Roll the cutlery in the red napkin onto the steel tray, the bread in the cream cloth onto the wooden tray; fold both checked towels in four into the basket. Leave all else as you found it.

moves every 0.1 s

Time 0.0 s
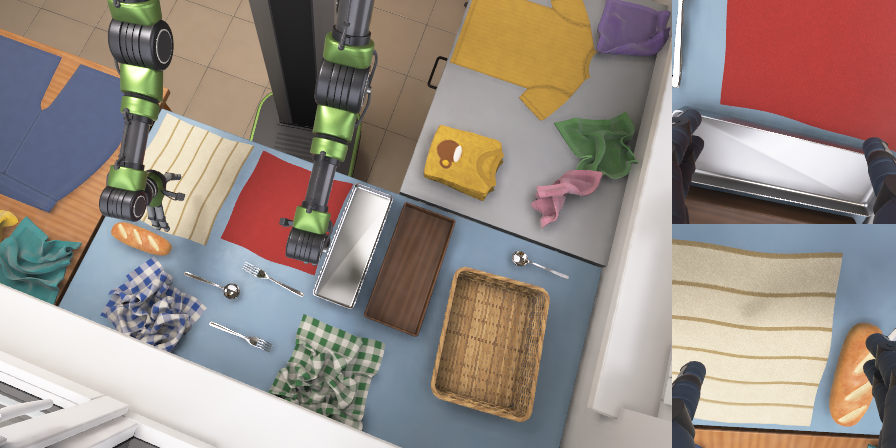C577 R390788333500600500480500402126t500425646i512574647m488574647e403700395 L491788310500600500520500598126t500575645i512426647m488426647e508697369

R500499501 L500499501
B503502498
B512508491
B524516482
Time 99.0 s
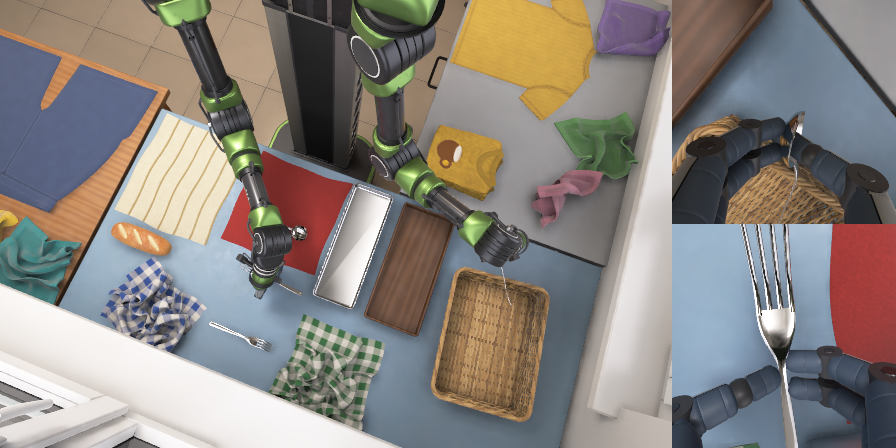C577 R459809282500600500545501589003t500489628i512509630m488509630e437756380 L609787298500600500595500531000t500507643i512493646m488493646e541760356

L449499491499515500500
L449499491500515500500
L450499491500514501500
L450499492500514501500
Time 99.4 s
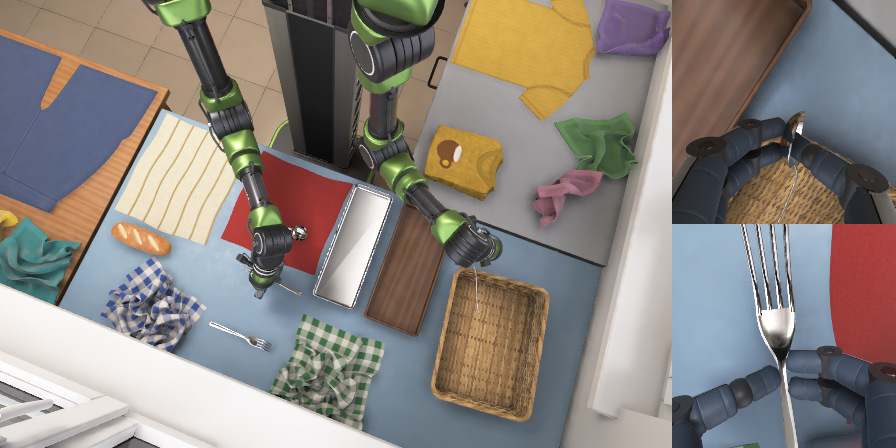C577 R459809282500600500545501589003t500489628i512509630m488509630e437756380 L591787294501600500599500514000t500507643i512493646m488493646e534762362

L451500493500515501500
L451501495500516500500
L452502497499517500500
L454502500499517500500
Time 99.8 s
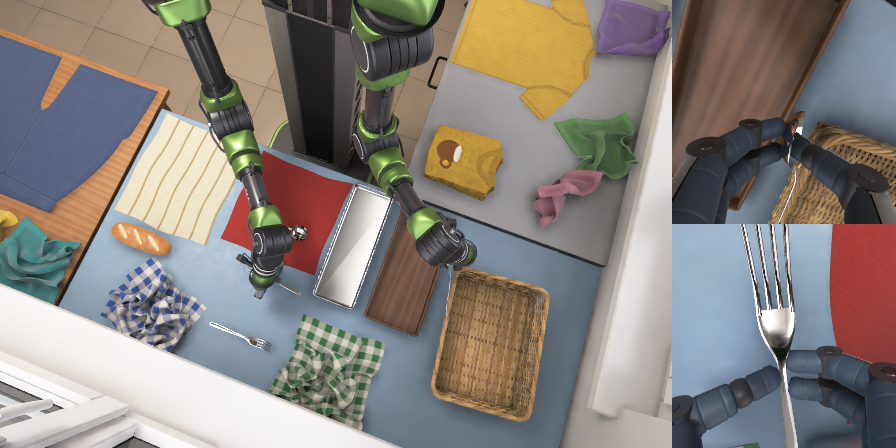C577 R459809282500600500545500589003t500489628i512509630m488509630e437756380 L577788292501600500600499499000t500507643i512493646m488493646e530763368

L456504503499518501500
L457505505500519501500
Rm500496498 L458505506500519501500
L458506507500520501500
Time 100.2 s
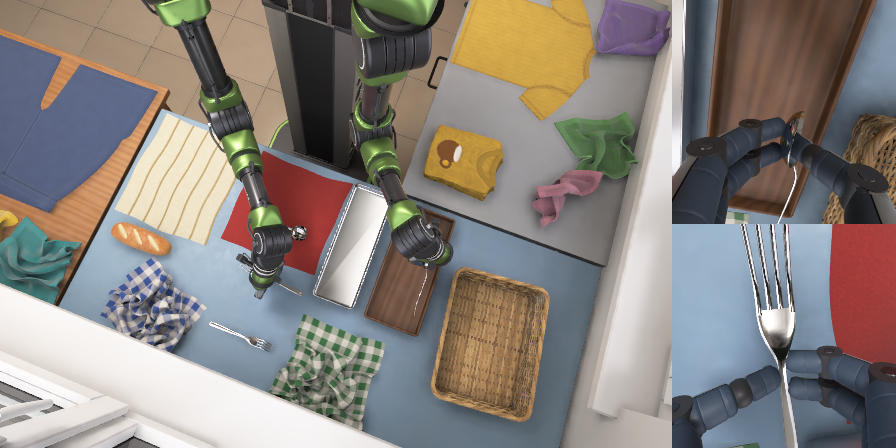C577 R459809282500600500545501589003t500489628i512509630m488509630e437756380 L562790293500600500597500476000t500507643i512493646m488493646e527763376

L458506508500520500500
L458506508500520500500
L458506508500520500500
L458506507500519501500
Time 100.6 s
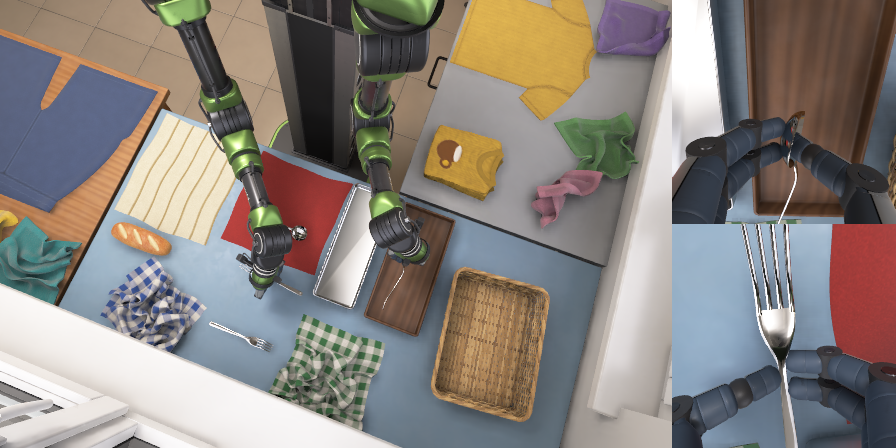C577 R459809282500600500545501589003t500489628i512509630m488509630e437756380 L549792295501600500590500456000t500507643i512493646m488493646e527762384

L458506507499519501500
L459505507499519501500
L460505508499520501500
L461504509499520500500
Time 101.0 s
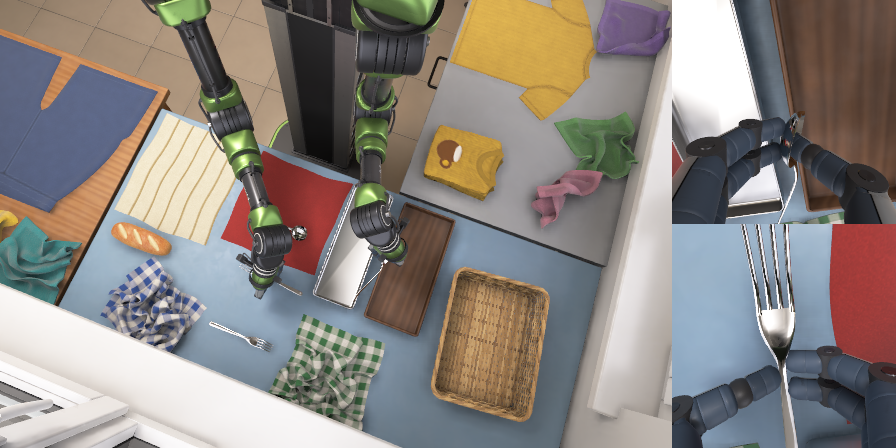C577 R459809282500600500545500589003t500489628i512509630m488509630e437756380 L536794297500600499579500438000t500507643i512493646m488493646e529761391

L463504510498520500500
L466504511497519500500i500508497
L469503513497519501500
L471502513496519501500
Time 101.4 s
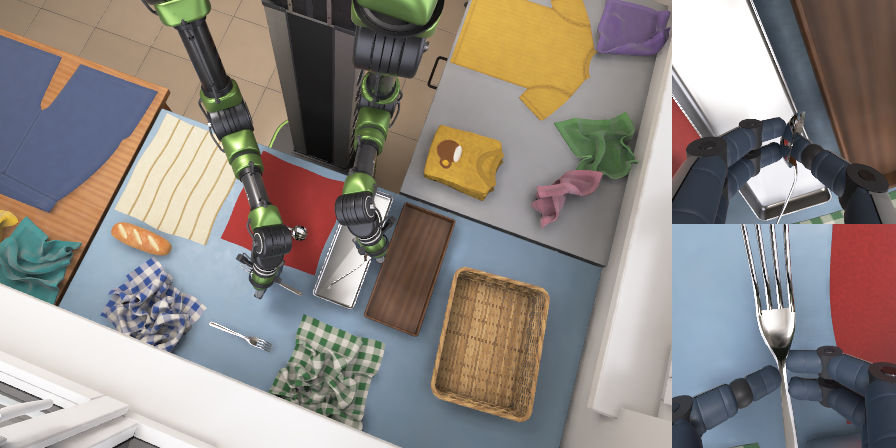C577 R459809282500600500545500589003t500489628i512509630m488509630e437756380 L526795300500600497564498423000t500507643i512493646m488493646e532760397

L472502514495519501500
L472502514495519500500
L472501515495519500500
L473501514495520500500
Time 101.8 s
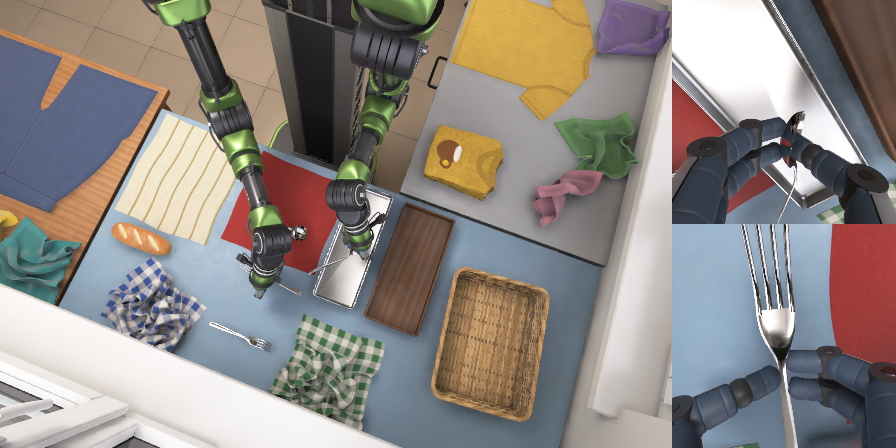C577 R459809282500600500545500589003t500489628i512509630m488509630e437756380 L518796304499600493549494413000t500507643i512493646m488493646e538757403

L473502515495520501500
L473502514495519501500
L473502514495519501500
L473501514495519501500
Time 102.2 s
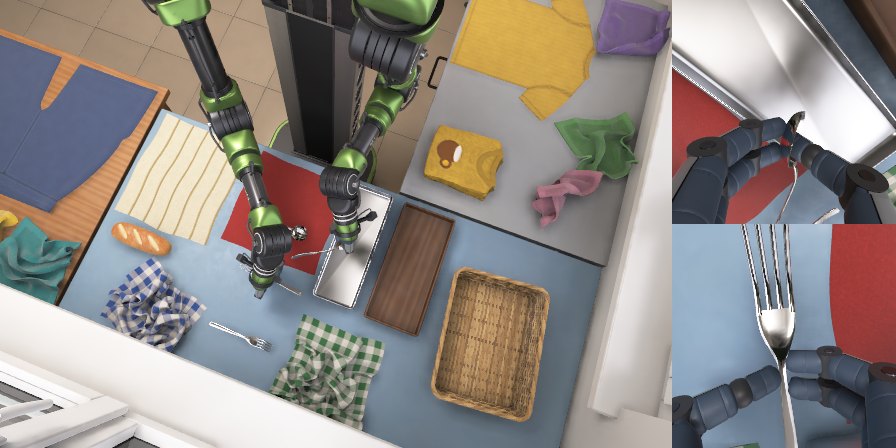C577 R459809282500600500545500589003t500489628i512509630m488509630e437756380 L509797308496599487527489404000t500507643i512493646m488493646e545755408

L473501514495519500500
L474502514493519500500
Ri500497499m500495497 L475502513491518500500
L476503513489517501500
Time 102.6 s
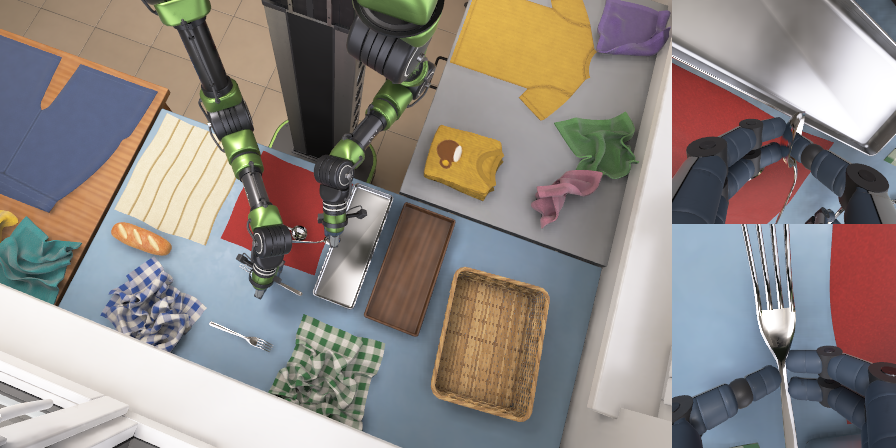C577 R459809282500600500545500589003t500489628i512509630m488509630e437756380 L501798312494598481507481402000t500507643i512493646m488493646e553752409

L476502511487517501500
L477503511486516501500
L477503510485516501500
L477503511485516502500
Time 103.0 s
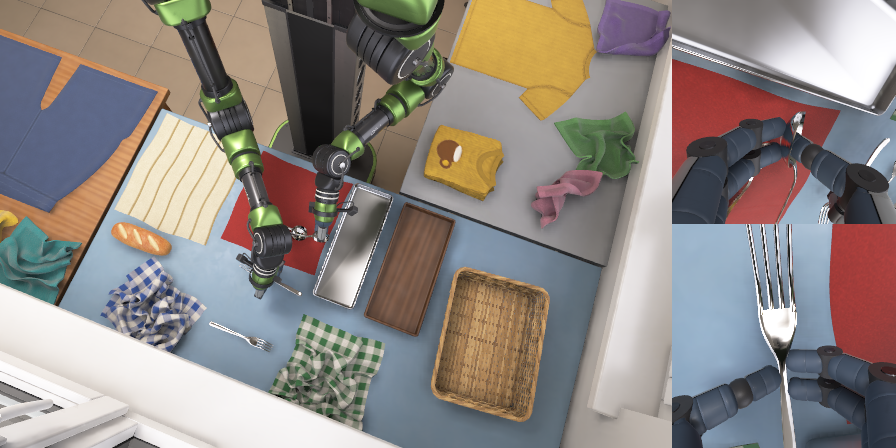C577 R459809282500600500545500589003t500489628i512509631m488509630e437756380 L494798314489595469493469405000t500507643i512493646m488493646e563749408

L478503511485516502500t500492497
L478503511484516502500
L478503511484516501500
L478503510485516501500
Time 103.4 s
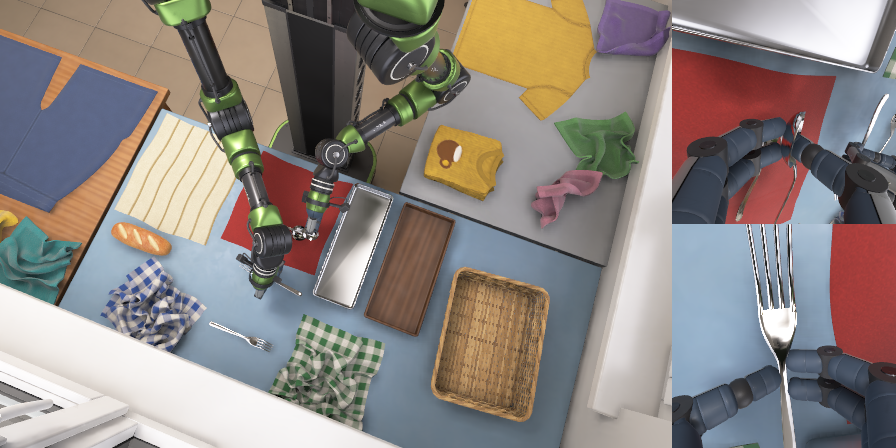C577 R459809282500600500545501589003t500489628i512509631m488509630e437756379 L487800317481587455476451416000t500508644i512493646m488493646e573746403

L479504510486515501500t500491496m500508497
L482505508488513501500
L485506507490511501500
L489507506493508501500
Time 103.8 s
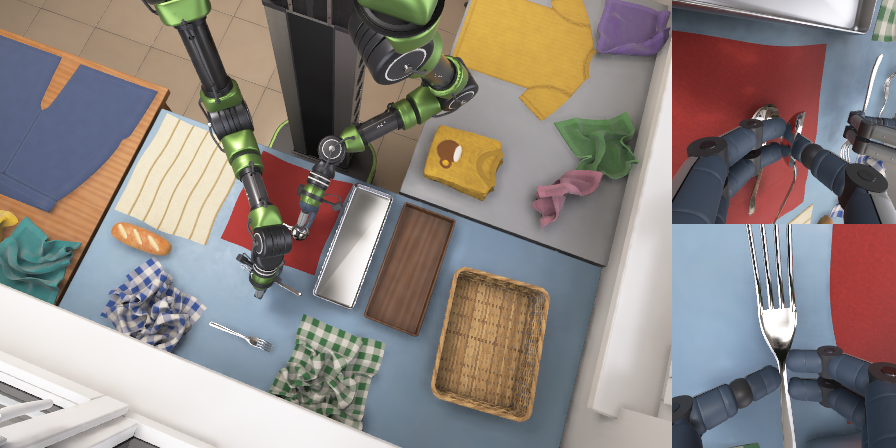C577 R459809282500600500545500589003t500489628i512509631m488509630e437756380 L481801319474581448467442426000t500508644i512493646m488493646e577745397

L493509505495505501500
L496509503
L498509502
L499508501
